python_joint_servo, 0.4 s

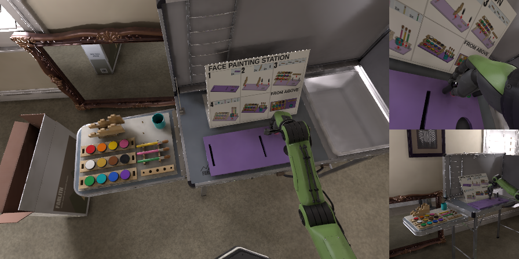R joints 50 23 70 -88 25, 669 -408 856, 0 0 -100, 78 -63 0, 1, tips 6 34 125, 25 56 126, 7 44 69, -10 41 62. Torso joints 564. Base. Camera 480 49 1691, 37 -17 -91, -46 -89 -2
arm.servo_j([0.867, 0.410, 1.229, -1.542, 0.442])
arm.gripper.move(0.001)
arm.move_thumb(0.006, 0.034, 0.125)
arm.move_index(0.025, 0.056, 0.126)
arm.move_middle(0.007, 0.044, 0.069)
arm.move_ring(-0.010, 0.041, 0.062)
torso.move(0.564)
base.move(0.000, 0.000, 0.000)

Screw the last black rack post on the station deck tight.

arm.gripper.move(0.000)
arm.move_thumb(0.019, 0.047, 0.120)
arm.move_index(0.019, 0.044, 0.120)
